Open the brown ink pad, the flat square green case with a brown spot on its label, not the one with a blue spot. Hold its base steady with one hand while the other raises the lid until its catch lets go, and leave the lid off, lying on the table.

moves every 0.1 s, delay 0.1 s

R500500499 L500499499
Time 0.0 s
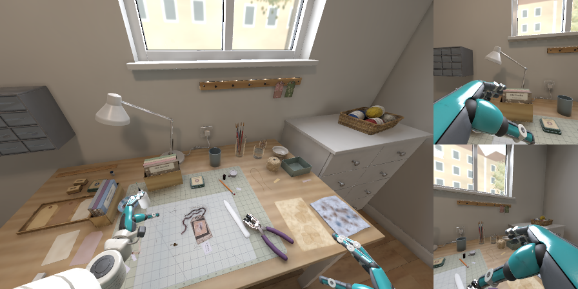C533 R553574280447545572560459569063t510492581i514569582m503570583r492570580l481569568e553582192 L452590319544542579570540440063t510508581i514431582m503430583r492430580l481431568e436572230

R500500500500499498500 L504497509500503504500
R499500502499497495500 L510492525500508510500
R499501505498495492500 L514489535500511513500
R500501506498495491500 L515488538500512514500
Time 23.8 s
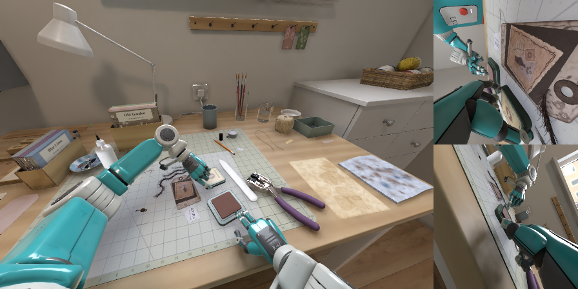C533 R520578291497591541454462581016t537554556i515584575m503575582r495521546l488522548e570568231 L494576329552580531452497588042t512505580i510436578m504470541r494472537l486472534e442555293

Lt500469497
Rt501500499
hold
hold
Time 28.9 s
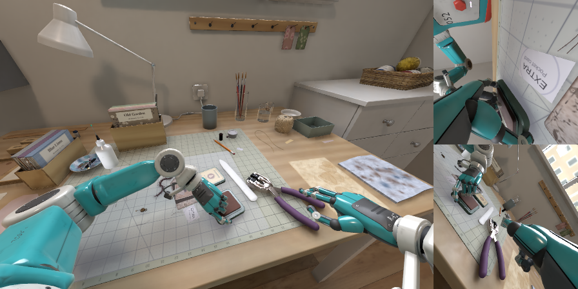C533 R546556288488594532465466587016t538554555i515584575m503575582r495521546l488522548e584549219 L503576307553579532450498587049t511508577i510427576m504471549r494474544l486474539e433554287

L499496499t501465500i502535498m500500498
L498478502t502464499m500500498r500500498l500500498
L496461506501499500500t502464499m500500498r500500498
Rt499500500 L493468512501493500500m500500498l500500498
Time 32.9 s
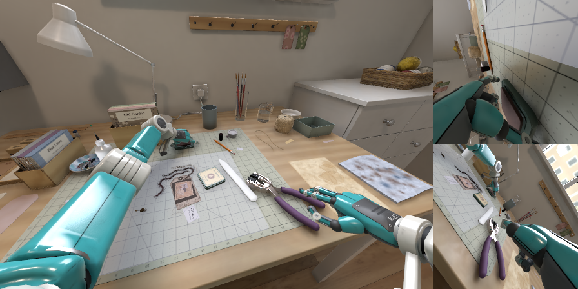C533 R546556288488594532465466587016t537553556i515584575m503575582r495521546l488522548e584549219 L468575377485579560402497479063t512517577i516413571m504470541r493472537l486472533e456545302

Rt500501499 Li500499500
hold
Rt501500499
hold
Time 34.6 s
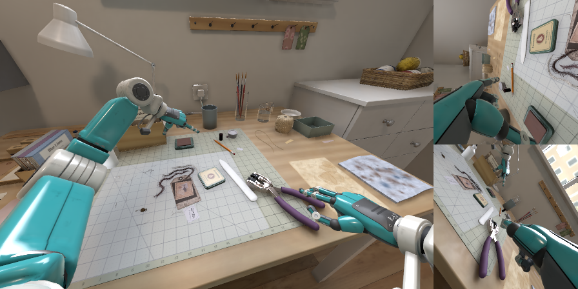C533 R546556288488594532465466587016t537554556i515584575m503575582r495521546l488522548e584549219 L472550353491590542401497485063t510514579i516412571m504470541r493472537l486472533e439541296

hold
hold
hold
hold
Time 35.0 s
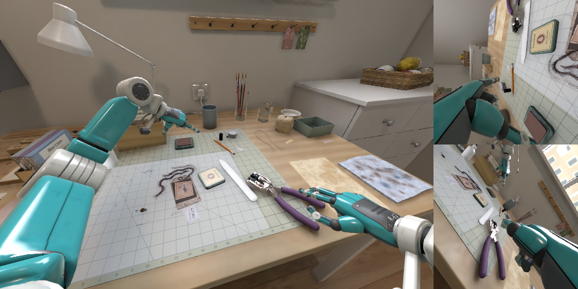C533 R546556288488594532465466587016t537554556i515584575m503575582r495521546l488522548e584549219 L472550353491590542401497485063t510514579i516412571m504470541r493472537l486472533e439541296

hold
hold
hold
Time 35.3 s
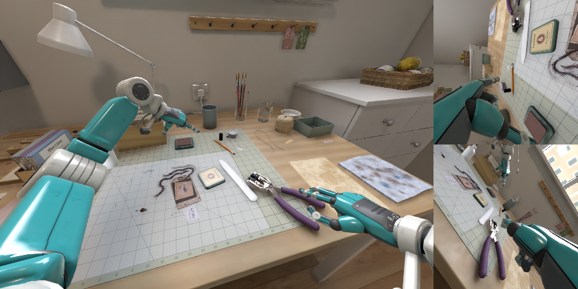C533 R546556288488594532465466587016t537554556i515584575m503575582r495521546l488522548e584549219 L472550353491590542401497485063t510514579i516412571m504470541r493472537l486472533e439541296

hold
Rt501500499
hold
hold
hold
hold
hold
hold
Rt499500501
done
